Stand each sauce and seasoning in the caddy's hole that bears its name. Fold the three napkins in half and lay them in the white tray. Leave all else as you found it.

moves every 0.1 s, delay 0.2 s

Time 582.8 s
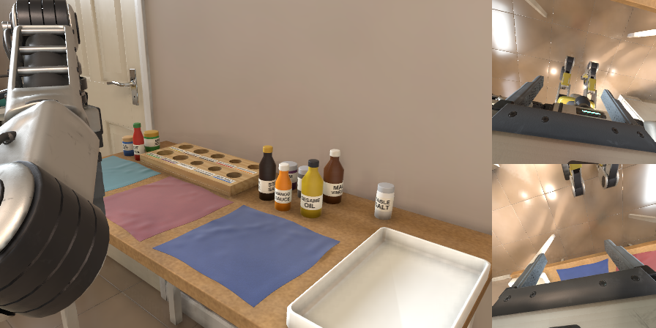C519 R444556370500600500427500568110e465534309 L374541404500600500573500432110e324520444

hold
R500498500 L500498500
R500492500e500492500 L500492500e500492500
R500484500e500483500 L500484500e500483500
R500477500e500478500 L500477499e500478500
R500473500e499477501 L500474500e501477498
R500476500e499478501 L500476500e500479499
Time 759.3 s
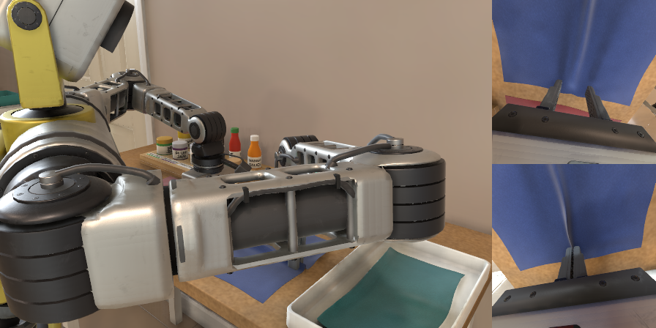C519 R523606409500600500566500575002e538539340 L480604446500600500434500425046e428538494

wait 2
L500502500
L500504500
L500505500
L501504500
L501504500
L500504500
hold
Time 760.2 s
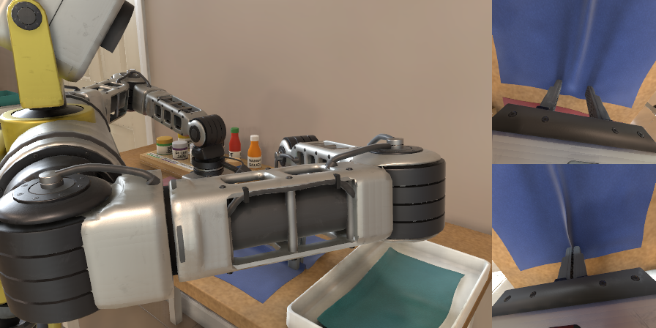C519 R523606409500600500566500575002e538539340 L481606446500600500434500425046e428538494

hold
L500502500500500500495
hold
hold
hold
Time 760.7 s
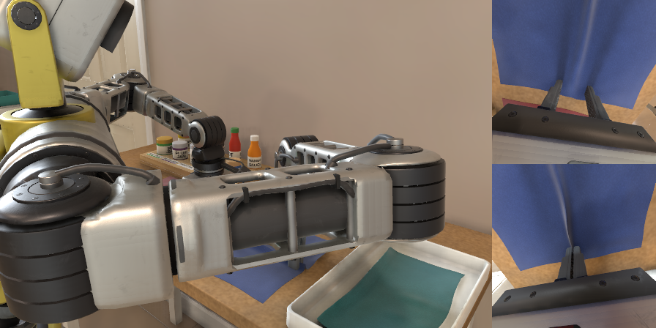C519 R523606409500600500566500575002e538539340 L481606446500600500434500425041e428539494

L500502500500500500495
hold
hold
hold
L500502500500500500496
hold
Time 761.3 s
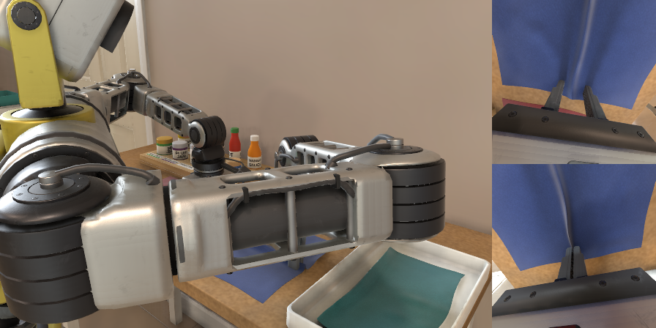C519 R523606409500600500566500575002e538539340 L481606446500600500434500425037e428539494

hold
hold
L500502500499500500495
hold
L499502501500500500500
hold
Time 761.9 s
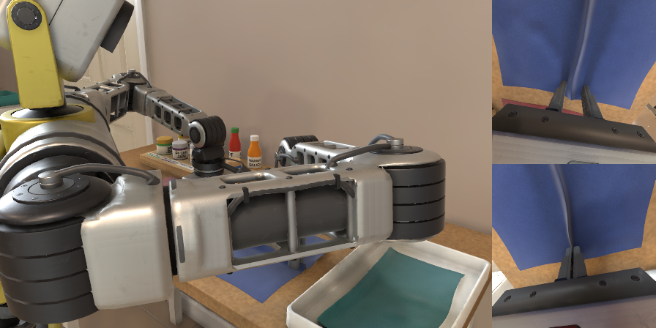C519 R523606409500600500566500575002e538539340 L481606446500600500434500425029e428539494

L499502500500500500496
hold
hold
hold
L500502501500500501496
hold
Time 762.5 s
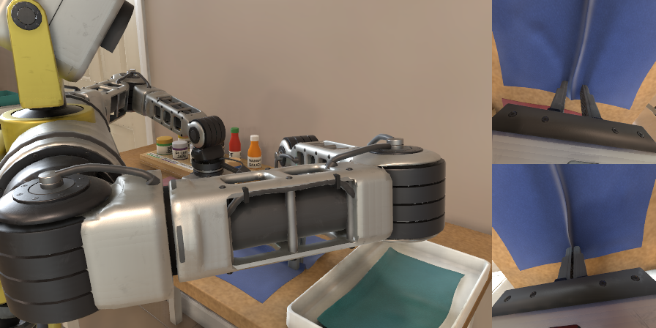C519 R523606409500600500566500575002e538539340 L481606446500600500434500425025e428539494

L500502500500500500500
hold
L499502500500500500496
hold
hold
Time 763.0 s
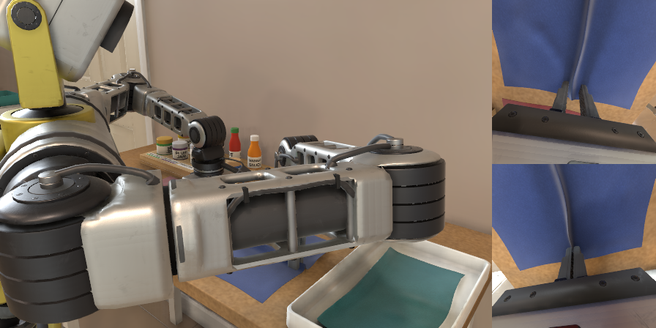C519 R523606409500600500566500575002e538539340 L481606446500600500434500425018e428539494

hold
L500502500500500500495
hold
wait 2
L500502501500500500496
hold
